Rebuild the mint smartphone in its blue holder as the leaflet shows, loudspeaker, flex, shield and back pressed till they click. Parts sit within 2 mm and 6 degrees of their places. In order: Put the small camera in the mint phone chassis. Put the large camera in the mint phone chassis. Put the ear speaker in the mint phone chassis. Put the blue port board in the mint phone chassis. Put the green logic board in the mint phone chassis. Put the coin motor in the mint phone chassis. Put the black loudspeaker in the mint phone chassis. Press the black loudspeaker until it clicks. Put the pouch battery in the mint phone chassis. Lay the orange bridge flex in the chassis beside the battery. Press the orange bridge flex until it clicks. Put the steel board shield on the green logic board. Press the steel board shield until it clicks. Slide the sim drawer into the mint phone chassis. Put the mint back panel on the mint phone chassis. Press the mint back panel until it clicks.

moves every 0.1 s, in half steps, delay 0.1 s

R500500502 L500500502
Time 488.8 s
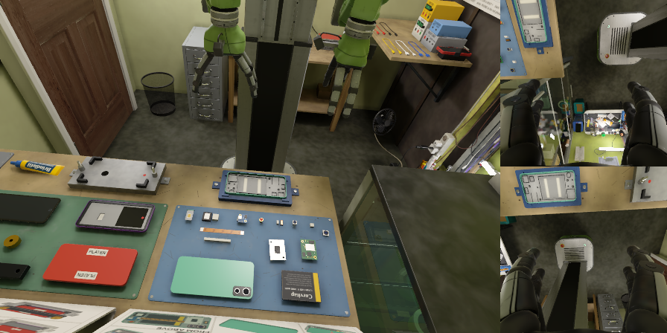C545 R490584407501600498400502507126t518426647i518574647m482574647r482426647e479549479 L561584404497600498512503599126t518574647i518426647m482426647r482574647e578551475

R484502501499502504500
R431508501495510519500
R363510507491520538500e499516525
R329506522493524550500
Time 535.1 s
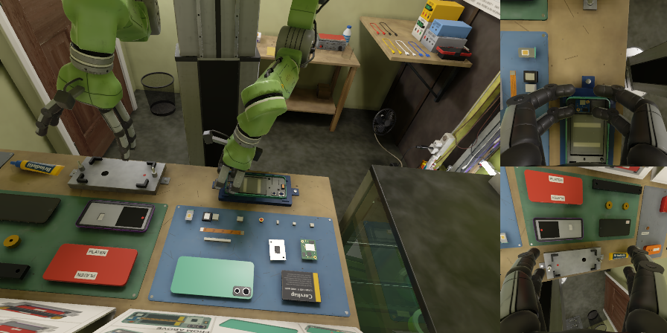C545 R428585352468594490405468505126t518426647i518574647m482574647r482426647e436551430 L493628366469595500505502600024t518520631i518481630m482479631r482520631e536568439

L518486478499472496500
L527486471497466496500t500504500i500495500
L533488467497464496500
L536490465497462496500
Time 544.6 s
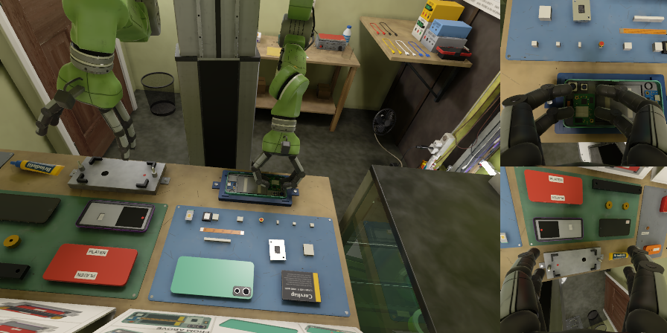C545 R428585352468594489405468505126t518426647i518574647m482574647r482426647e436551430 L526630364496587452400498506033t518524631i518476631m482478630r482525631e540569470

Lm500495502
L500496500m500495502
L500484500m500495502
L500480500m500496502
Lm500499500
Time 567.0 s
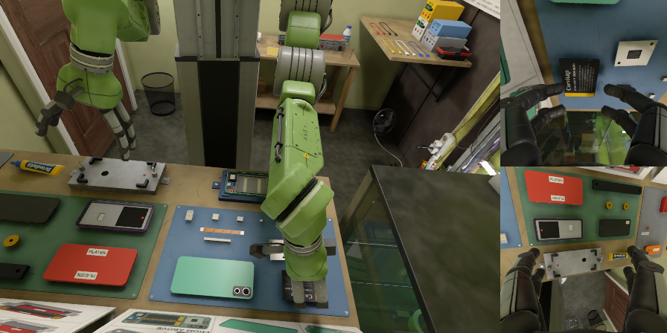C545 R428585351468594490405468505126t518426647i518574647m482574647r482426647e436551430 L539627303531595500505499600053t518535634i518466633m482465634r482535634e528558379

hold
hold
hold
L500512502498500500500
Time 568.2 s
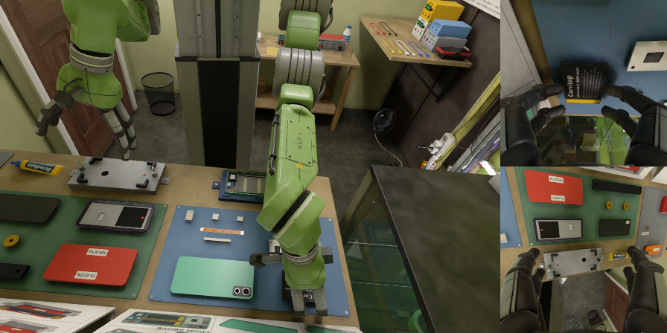C545 R428585351468594490405468505126t518426647i518574647m482574647r482426647e436551430 L539632302532595498505501600053t518534634i518466633m482465634r482535633e528559379

Lt500495497i500505497m500505497r500494497
Lm500505498
Lt500500501i500503500m500502500r500498500
Lt500497501i500507499m500504500r500496500
Lt500496500i500509498m500505499r500495499
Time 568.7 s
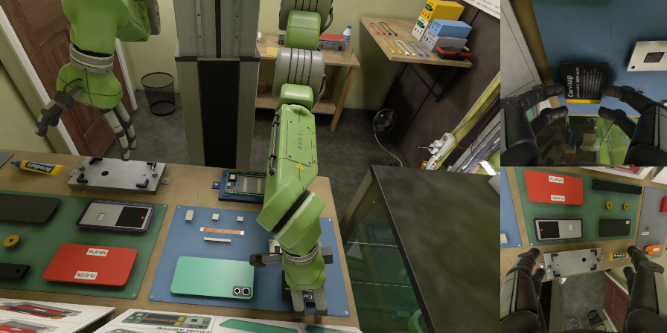C545 R428585351468594490405468505126t518426647i518574647m482574647r482426647e436551430 L539632302532595498505501600050t518533632i518467632m482470631r482530631e528559379

Lt500495499
L501492504t500492495i500511496m500505497r500495497
L501482506
L496478513
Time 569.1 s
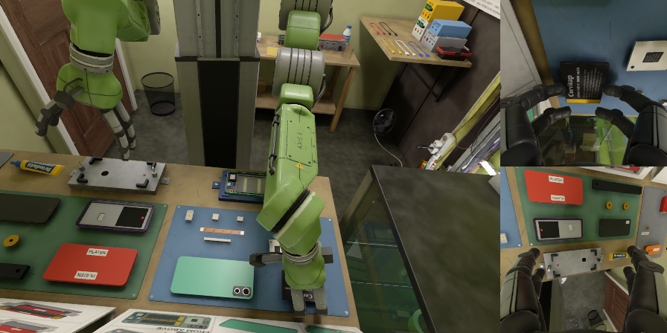C545 R428585351468594490405468505126t518426647i518574647m482574647r482426647e436551430 L539630302532595498505501600050t518533632i518467632m482476629r482524629e528559380

L493480520
L495488515
L497494507
hold
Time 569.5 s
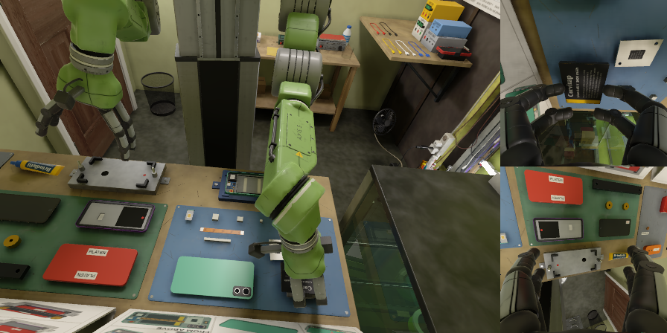C545 R428585352468594490405468505126t518426647i518574647m482574647r482426647e436551430 L539627305532595497505501600050t518533631i518467632m482477628r482522628e528561383

hold
L494492522500500498500
L484484546
L476484568499500496500e493536560
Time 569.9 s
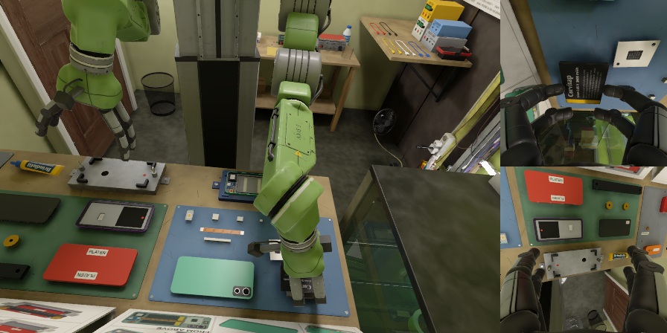C545 R428585351468594490405468505126t518426647i518574647m482574647r482426647e436551430 L538627306532595497505501600050t518533631i518467632m482477628r482522628e528562384

L472486579499500496500e493540569
L468492587501500496500
L466494592501500496500
L467496594501500496500
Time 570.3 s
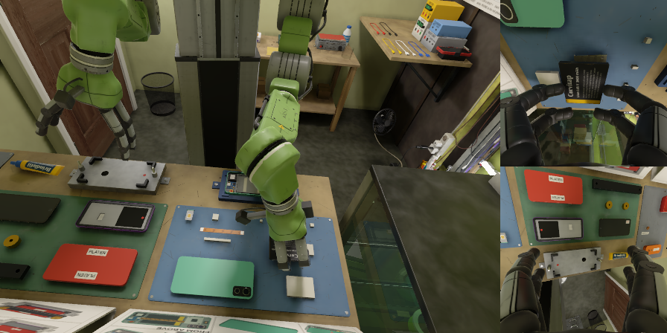C545 R428585352468594490405468505126t518426647i518574647m482574647r482426647e436551430 L532624322535594496506502600050t518533631i518467632m482477628r482522628e527569399

L467498594501500496500
L467500594501500496500t500493498
L467502594501500496500
L466504592501498496500
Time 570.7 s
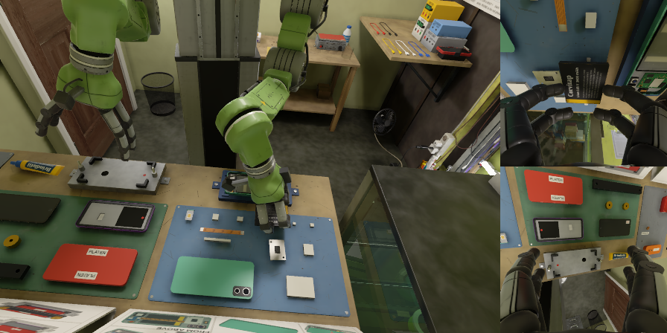C545 R428585351468594490405468505126t518426647i518574647m482574647r482426647e436551430 L524623343538592495507503600050t518533631i518467632m482477628r482522628e528574420

L466508590501498496500
L470510579501500496500
L476512568
L481514552502500498500
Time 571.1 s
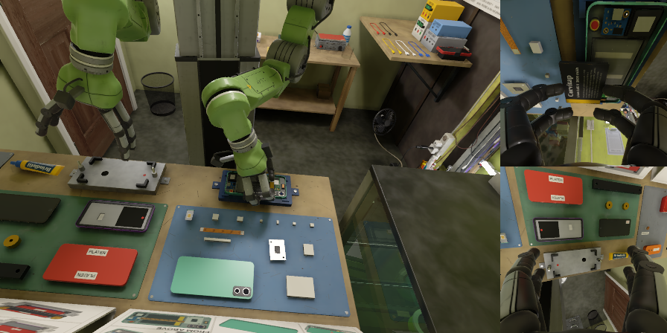C545 R428585351468594490405468505126t518426647i518574647m482574647r482426647e436551430 L518624359540591495507503600050t518533631i518467632m482477628r482522628e531574429

L489514537
L495510519
L500504508500498500500
hold
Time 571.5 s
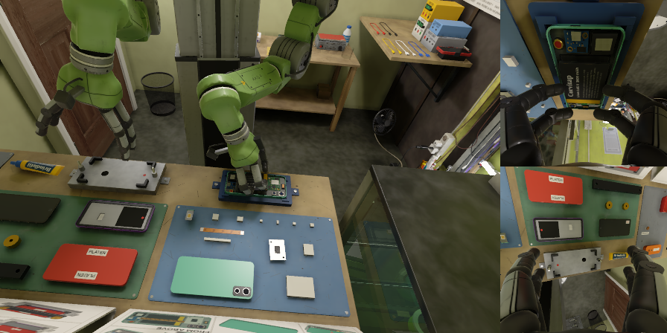C545 R428585352468594490405468505126t518426647i518574647m482574647r482426647e436551430 L516627367542591495507502600050t518533631i518467632m482477628r482522628e533573433

L500500500
hold
L500508502
L500514502
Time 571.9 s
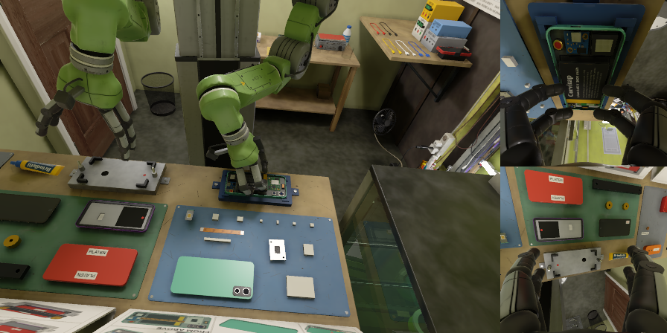C545 R428585351468594490405468505126t518426647i518574647m482574647r482426647e436551430 L515628367542591495506503600050t518533631i518467632m482477628r482522628e533574433

L496510503
L494502501500500500500
hold
L498502502
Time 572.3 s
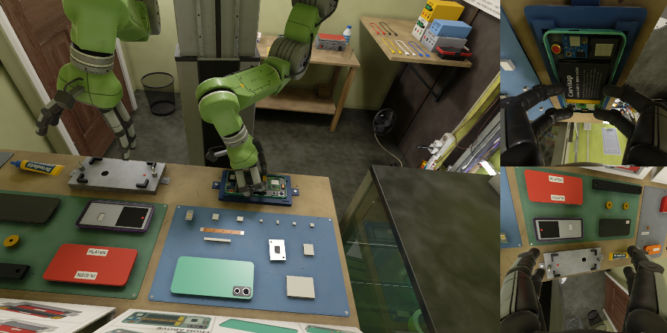C545 R428585352468594490405468505126t518426647i518574647m482574647r482426647e436551430 L515629367542591495506502600050t518533631i518467632m482477628r482522628e532574433

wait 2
Lt500497499i500506498
Lt500499500i500501500
Lt500501501i500499501m500499500r500501500
Lt500501502i500498503m500498500r500502500
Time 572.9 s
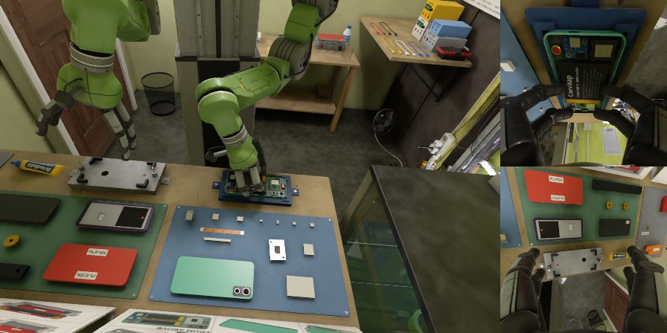C545 R428585352468594490405468505126t518426647i518574647m482574647r482426647e436551430 L515629367542591495506502600050t518533631i518466632m482477628r482522628e532574433

Lt500503504i500497504m500497500r500503500
Lt500505506i500496505m500496500r500504500
L500504502i500494506
Lt500505503i500493505
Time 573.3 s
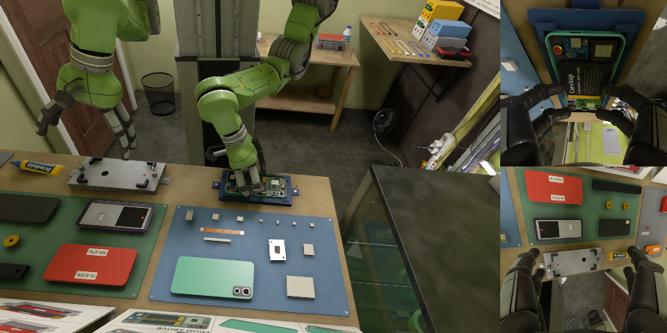C545 R428585352468594489405468505126t518426647i518574647m482574647r482426647e436551430 L514628367541591495506503600050t518533635i518467636m482474628r482526628e532574433

Lt500505501i500492504
L503510504t500504499i500491504
Lt500503498i500490504
Lt500503498i500489503
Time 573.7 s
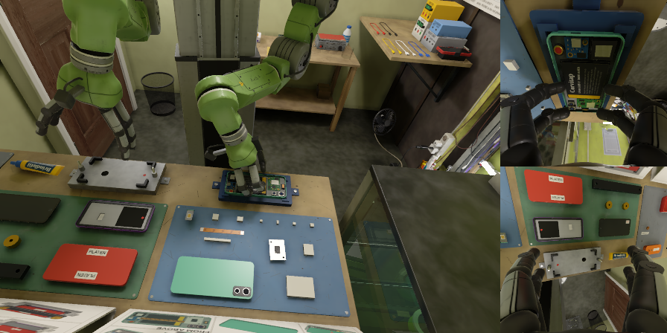C545 R428585352468594489405468505126t518426647i518574647m482574647r482426647e436551430 L514628367541591494506504600054t518536634i518467638m482473628r482527628e532574433

Lt500502499i500488503
Lt500499501i500487503
Lt500497501i500487503
Li500486503
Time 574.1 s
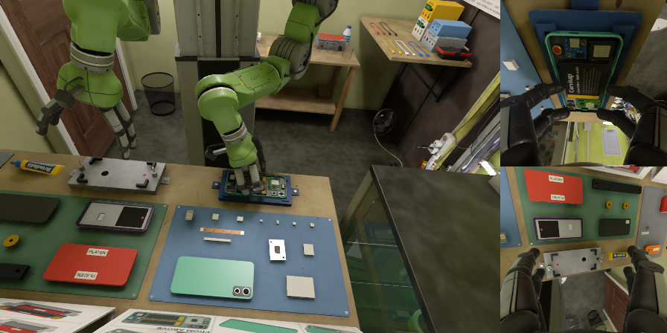C545 R428585352468594489405468505126t518426647i518574647m482574647r482426647e436551430 L514628367541591494506504600056t518537633i518465638m482473628r482527628e533574434

Li500486503
Lt500499500
Li500485503
hold
Lt500499498i500484503
hold
Lt500500501i500483503
Lt500501502
Li500482503
Lt500501501
Li500481502
Lt500501500
Li500481502
Lt500501499i500480502
hold
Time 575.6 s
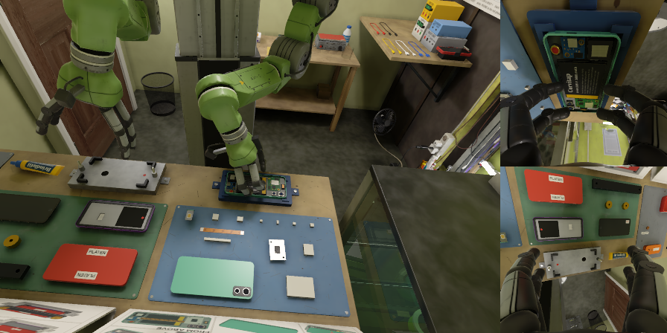C545 R428585352468594489405468505126t518426647i518574647m482574647r482426647e436551430 L514628368541591494507504600055t518535634i518464638m482473628r482527628e533574434

Lt500500499i500480502
Lt500500501i500480502
hold
Li500479502
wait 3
Li500478502
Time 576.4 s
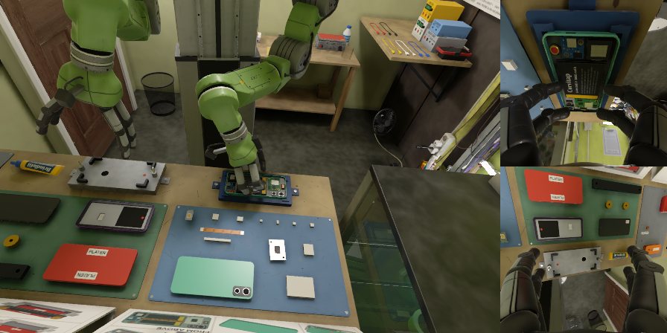C545 R428585352468594489405468505126t518426647i518574647m482574647r482426647e436551430 L514628368541591494507504600056t518535634i518463638m482473628r482527628e533574434

Lt500500499
hold
Lt500499499
Lt500500501
Li500477502
hold
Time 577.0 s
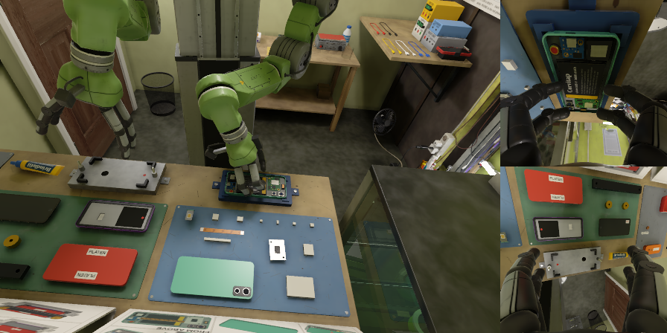C545 R428585352468594489405468505126t518426647i518574647m482574647r482426647e436551430 L514628368541591493507504600056t518534633i518463638m482473628r482527628e533574434

Lt500501501
hold
Lt500501500
Li500476501
hold
Lt500500499
L503508495t500500498
L503502493t500500499
L503492493t500501501e494502491
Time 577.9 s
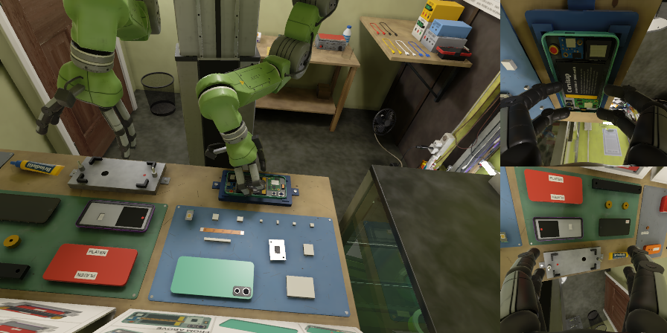C545 R428585352468594489405468505126t518426647i518574647m482574647r482426647e436551430 L514628368541591494507504600057t518534632i518461639m482473628r482527628e533574434

L503490493t500501502i500478501e495500493
Lt500500502i500498499m500497501r500503501e497500494
L500498500i500518497m500493506r500507506
Li500522496
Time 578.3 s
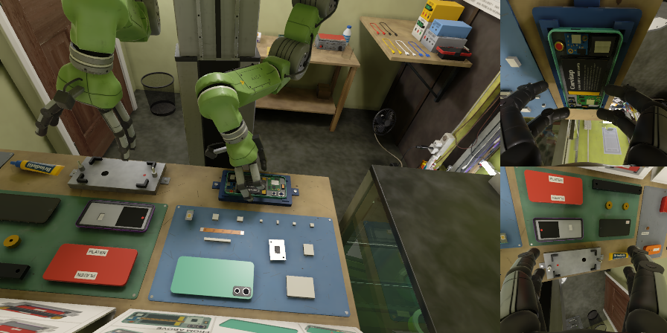C545 R428585351468594490405468505126t518426647i518574647m482574647r482426647e436551430 L515627366542591495506503600074t518535634i518445640m482471629r482529629e532574433

Li500515496m500495505r500505505
L501498504m500498502
L500496500t500498498i500504497m500503497r500497497
L500482492500500502500t500495496i500506495m500505496r500495496
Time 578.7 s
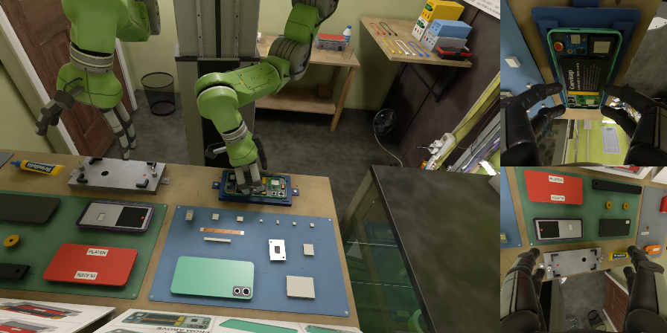C545 R428585352468594490405468505126t518426647i518574647m482574647r482426647e436551430 L515626367542591495506502600055t518535634i518464635m482465635r482535635e532574433

L500466478501500506500
L498470447502500512500i500505498m500504499r500496499
L499484417503500516500i500504499m500505499r500495499
L498500401501500518500t500499500i500505500m500505500r500495500
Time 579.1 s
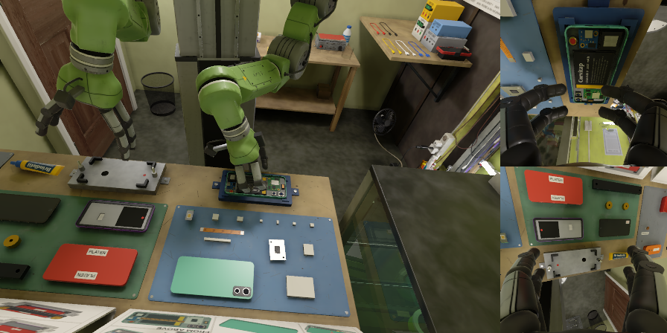C545 R428585352468594489405468505126t518426647i518574647m482574647r482426647e436551430 L514621359536593497506501600044t518530631i518470631m482471631r482529631e529572425

L497510397501500516500t500498500i500505500m500505500r500495500
L497522407501500516500t500494500i500505500m500505500r500495500
L498528423501500516500i500505500m500505500r500495500
L500534447498500513500t500496500i500505500m500505500r500495500
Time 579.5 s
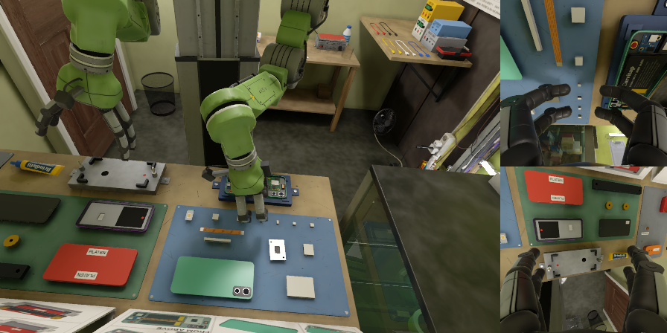C545 R428585351468594490405468505126t518426647i518574647m482574647r482426647e436551430 L513625339525597499505499600034t518526631i518476631m482477631r482523631e525570409

L500532469498500509500t500497500i500505500m500505500r500495500
L500522488t500497500i500505500m500505500r500495500
Lt500496500i500505500m500505500r500495500
L500500502498500502500t500496500i500505500m500505500r500495500
